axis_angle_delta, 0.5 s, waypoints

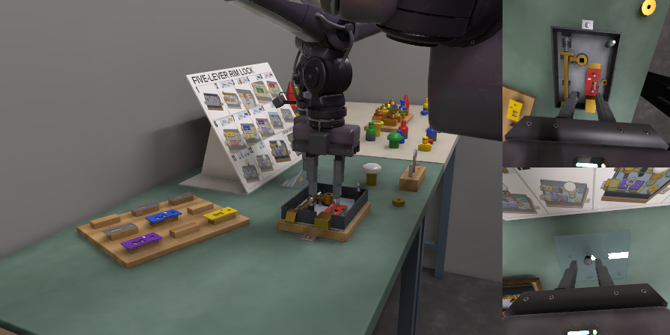R 538 -96 897, 0 0 -100, 38 -92 0, 34. L 333 85 924, 0 0 -100, -93 -38 0, 35. Base. Camera -214 708 1208, 74 -61 -28, -64 -77 -2

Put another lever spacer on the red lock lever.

right position: 0.0 0.1 0.0
left position: 17.0 9.8 1.5; rotation: 0.03 0.01 -1.00 13.1
base: 0.0 0.0 0.0
